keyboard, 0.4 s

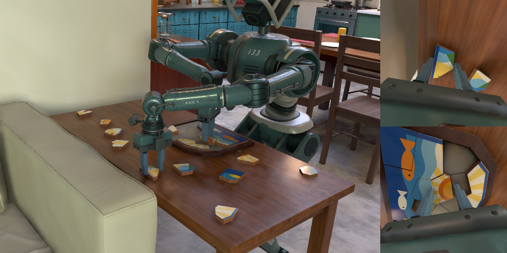R 90 570 1418, 0 100 -1, -40 -1 -92, 45. L -88 583 1163, 0 100 1, 80 -1 60, 44. Base. Camera 605, 2 35 93, 100 -5 0

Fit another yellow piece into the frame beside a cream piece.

R> a30 r19 w15 z29 L> d6 r31 w23 e5 x6
